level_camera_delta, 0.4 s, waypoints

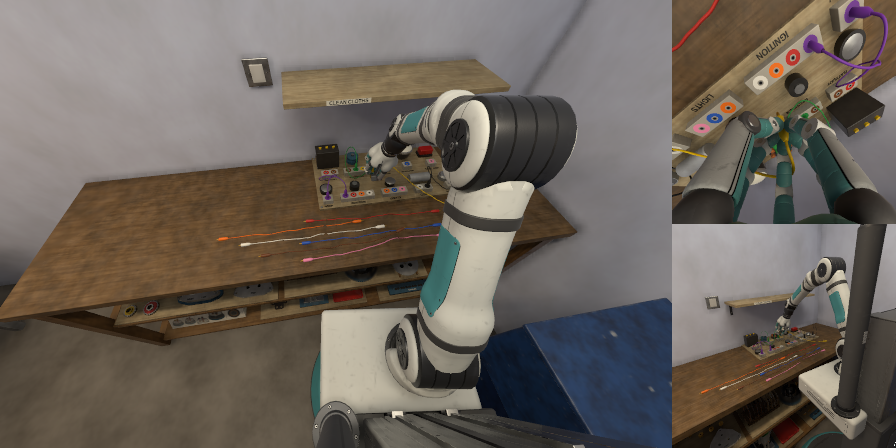R 142 584 669, -20 91 38, -16 -41 90, 8, tips 0 -14 146, 11 -3 148, 6 9 146, -6 9 146, -11 -3 148. Base. Camera 723, 0 81 58, 100 0 0

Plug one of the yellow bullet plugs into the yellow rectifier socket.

R494535607514472489492t500510495i480506487m490487490r509487491l521506487 B500500500
